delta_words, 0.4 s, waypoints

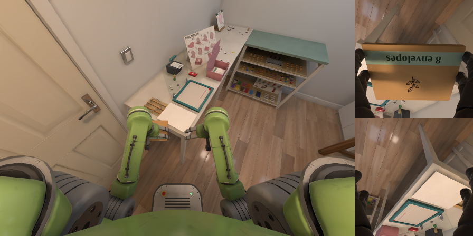R 132 581 286, 0 97 26, -100 0 0, 126, tips 19 -85 140, 18 85 140, -18 85 140, -18 -85 140. L -129 579 290, 0 96 27, -100 0 0, 126, tips 18 79 143, 18 -80 142, -18 -80 142, -18 79 143. Base. Head 0 56. Camera 731, 0 82 57, 100 0 0

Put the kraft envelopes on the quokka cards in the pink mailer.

R away 2 tipaway 0t500500500i500499500m500499500r500501500 L down 1 away 2 tipaway 0t500489504i500518507m500517506r500481506 B450402578
